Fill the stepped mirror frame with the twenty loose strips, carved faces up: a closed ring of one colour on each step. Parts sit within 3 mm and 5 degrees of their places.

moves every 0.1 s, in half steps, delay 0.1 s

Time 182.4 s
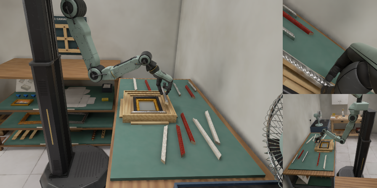C524 R542629540504600501600496502003t521541648i522572650m508554576r487552568e433605557

R498524485
R499514497
hold
hold
hold
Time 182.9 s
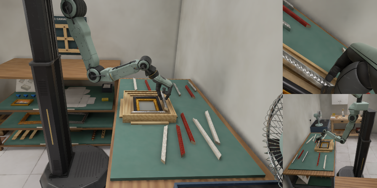C524 R541634535503600500600497502003t521541648i522572650m508554576r487552568e432606555

R497510501499496490500
R496520500497492482500
R496522500498494485500
R496518500501498491500
R496516500
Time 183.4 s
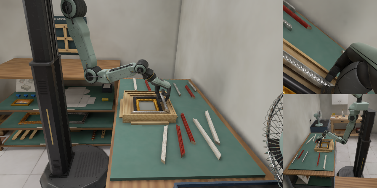C524 R541638535512599499599488506003t521541648i522572650m508554576r487552568e426607557

R494514499
R494508499
R494506499
R496506500
R495506501499500502500
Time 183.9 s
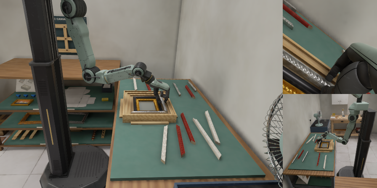C524 R539640535514599500599486506003t521541648i522572650m508554576r487552568e424608557

R496506500499500506500
R497506501498500511500
R499506502500500512500
R502504504500500512500
R502504501499500509500
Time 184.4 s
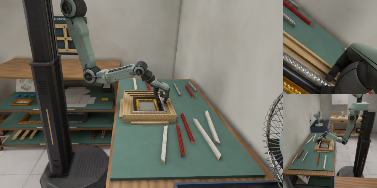C524 R539640535509600499599491506003t520541648i522572650m508554576r487552568e426607557

R501504498500500507500
R502502497500500504500t502515495i503482494
hold
R501502498
R502502501
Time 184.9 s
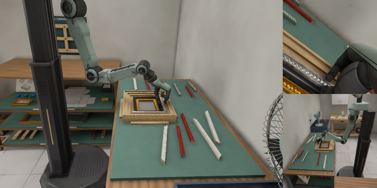C524 R539641534504600499600496506003t521541648i523572650m508554576r487552568e429606556

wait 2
Rt500508498i500491497
Rt500501500i500501500
Rt500499500
hold
Rt500499500i500500499
Rt500498500
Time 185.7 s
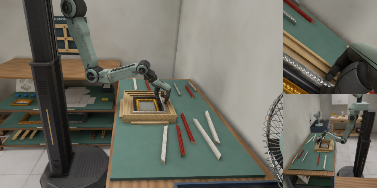C524 R539641534504600499600496506005t521539648i523574651m508554576r487552568e429606556

Rt500495500i500503500
Ri500503500
Rt500495500
Rt500496500
Rt500496501
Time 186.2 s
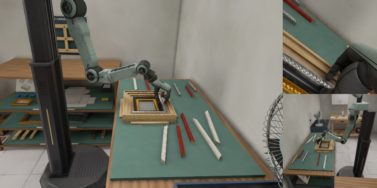C524 R539641534504600499600497506010t521536648i523576650m508554576r487552568e429606556

R500498500i500502501
R500494500
R500488500
R502484501t501503500
R502484501t500503500i499500500m500499506r500498505
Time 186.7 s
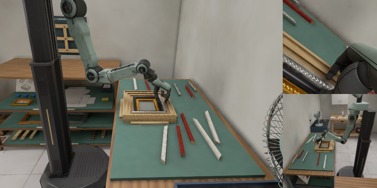C524 R539639535504600499600497506014t521532649i523578651m508554576r487552568e429606556

R500490500t499502500m500498509r500499506
Rm500498509r500499506
Ri499499500m500500506r500499506
Rt499500500m500501504r500498505
Rm500500503r500498504
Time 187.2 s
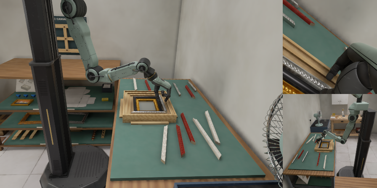C524 R539637535504600499600496506011t520535649i521578651m508552586r487550576e430606556

R499498497m500501502
R497494489i500500499r500500501
R492490479501500503500r500500501
R489490468
R488492462501500503500
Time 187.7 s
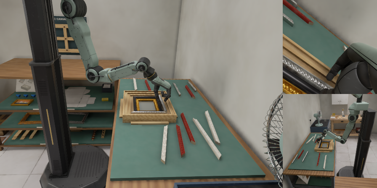C524 R538636530503600499600498506011t520535649i521577650m508553589r487548580e431606554

R486496461500500504500
R487498467
R491500476
R495504485499500502500
R497512493
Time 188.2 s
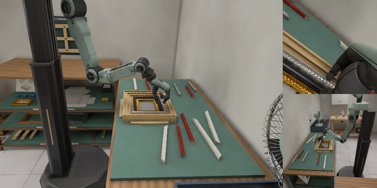C524 R535635523501600499600499506011t520535649i521577650m508553589r487548580e431605552

R501516498
R500512500
R499508502
hold
R500506504i499502501
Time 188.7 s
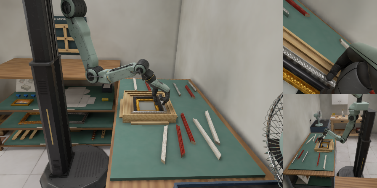C524 R535638522500600499600500506010t520535649i521576649m508553589r487548580e431605552

R501508505
R500508504i499503501
R500502504i500501500
R498502503i500500499
R500504504i500499500
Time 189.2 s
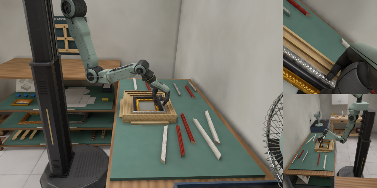C524 R535639523500600499600500506012t520535649i520578650m508553589r487548580e430606552

R501500503
R499496502
R499488502
R500476500
R500476500
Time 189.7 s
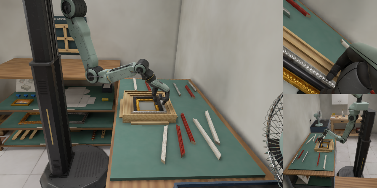C524 R535637524500600499600500506011t520535649i521577650m508553589r487548580e430606552

hold
hold
hold
R505494508
R509488517
R519486542
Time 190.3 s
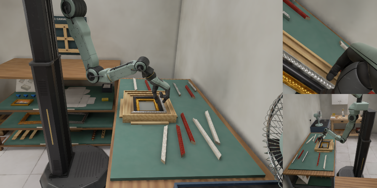C524 R535634525500600499600500506011t520535649i521577650m508553589r487548580e431605552

R530486567503500499500
R539492587503502499500
R545496600503502499500
R545498604503500499500
R546498602504500498500
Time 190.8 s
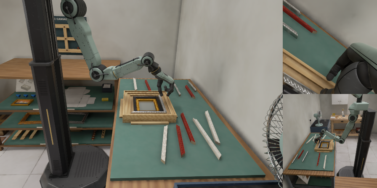C524 R545631546500600501600500505011t520535649i521577650m508553589r487548580e436604557

R546498602504500498500
R546496602505500499500
R546498605
R545498604504502498500
R546498602504502498500
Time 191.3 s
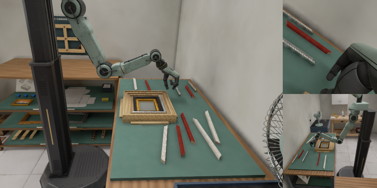C524 R558631575500600504600499505011t520535649i521577650m508553589r487548580e445601565

R546496602504500498500
R546496602504500498500
R546498602
R545498600504500498500
R542502593504500498500
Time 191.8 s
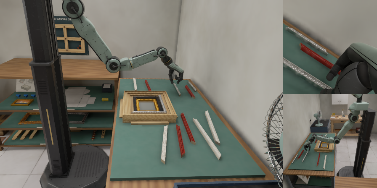C524 R570630604501600506600498504011t520535649i521577650m508553589r487548580e456594576

R531516572504502498500
R522526548
R512526523
R504520505
hold
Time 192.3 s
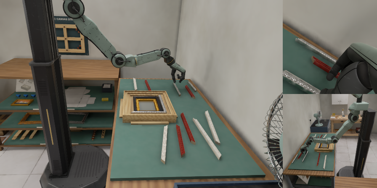C524 R577635619502600508600498503011t520535649i521577650m508553589r487548580e464588584

hold
R500500500
hold
R500502500
R499512497
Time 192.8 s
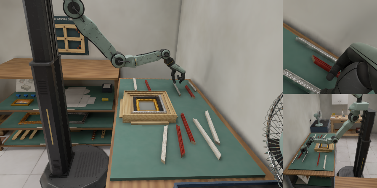C524 R577636619503600508600497503011t520535649i521577650m508553589r487548580e463588584

R499524495
R499532490500498500500
R499534490
R500534493
R500530496
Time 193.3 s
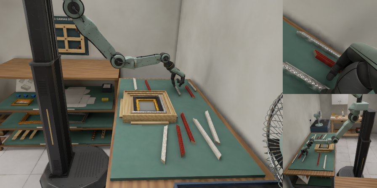C524 R577644617502600508600497504011t520535649i521577650m508553589r487548580e463589583

R499522497
R498514499
R498508499
R500502500
hold
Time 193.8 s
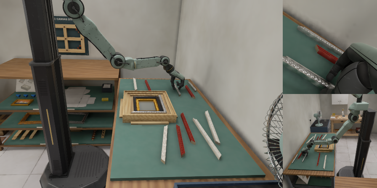C524 R577648617503600508600497504011t520535649i521577650m508553589r487548580e462589583

hold
Rt500504500i501496500
Rt500506500i501494500
hold
Rt500505500i500494500
Rt500505498i500495498
Rt501511496i502489496m500500497r500500497
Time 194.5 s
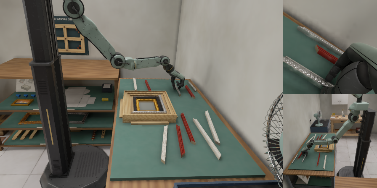C524 R577648617503600508600497504005t520539649i521573651m508553589r487548580e462589583

R500500500t502518494i503483494m500500496r500500496
Rt502518494i503483494
Rm500500496r500500496
Rm500500496
Ri503483494m500500496r500500497
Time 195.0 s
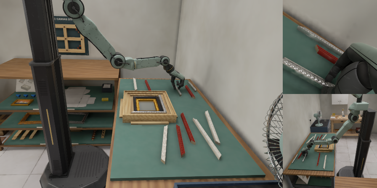C524 R577648617502600508600497504003t519540648i522571650m508553585r487548575e462589583

Rm500500496r500501497
hold
R500494500m500500497r500501497
R500484500m500500497r500501497
R498466499
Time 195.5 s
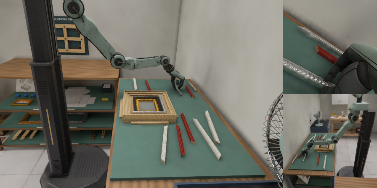C524 R577648617503600508600497504003t519540648i522571650m508553579r487549571e462589583

R497446498m500501498r500501498
R490434489
R475436476
R455454454
R433474434
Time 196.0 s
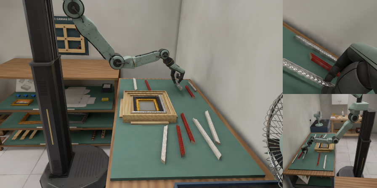C524 R574634614503600509600497504003t519540648i522571650m508554576r487551568e460591581

R417490420
R410498413501500503500
R409500410
R409500410t504517495r499501500
R408500412499502502500
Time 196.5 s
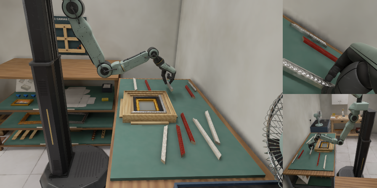C524 R550629590503600509600496504003t519540648i522571650m508554576r487551568e436605569

R408500412
R409500410
R409500410
R409500410
R409500410500502504500
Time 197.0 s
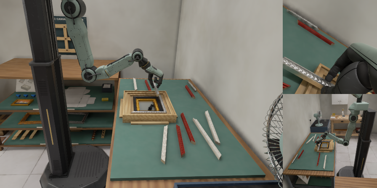C524 R527629569504600509600496503003t520540648i522571650m508554576r486552568e418609564

R410500413
R412500414
R415500416
R417502417
R425508427
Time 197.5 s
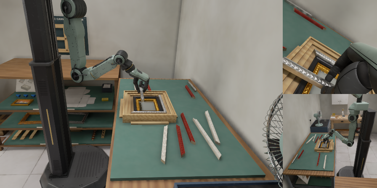C524 R503628545503600509600497502003t520540648i522571650m508554576r486552568e401611566

R442522444
R462530463
R484526481
R494518494
R498510499497502501500
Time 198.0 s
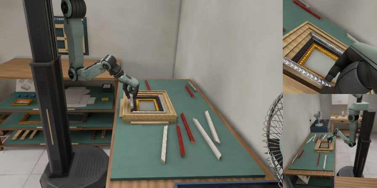C524 R490634532502600509600498502003t520540648i522571650m508554576r486552568e396610570

hold
hold
hold
R500506500499500509500
R502514501498500515500
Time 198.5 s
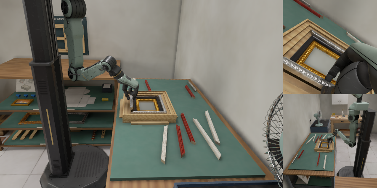C524 R489635532502600508600498502003t520540648i522571650m508554576r486552568e395610571

R502518501497498512500
R502518501499498506500
R504514500501500503500
R506512501
R506508501
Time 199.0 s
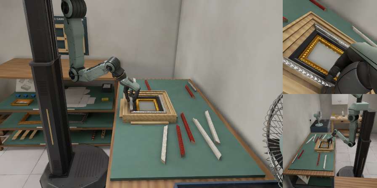C524 R490639532493600507600507502003t520540648i522571650m508554576r486552568e398611569

R504504500
R504502500
R504500500
R503500499499500495500
R503500499499500490500
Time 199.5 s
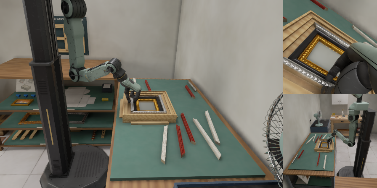C524 R491640532493599507600507502003t520540648i522571650m508554576r486552568e398611568

R498500499500500488500
R498500496502500489500
R498500499501500491500
R498500503500500493500
R498500503
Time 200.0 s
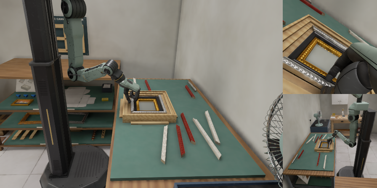C524 R491640532502600507600498502004t521540648i522571650m508554576r486552568e395610571

R498502503
R497500501
R498500499
hold
hold
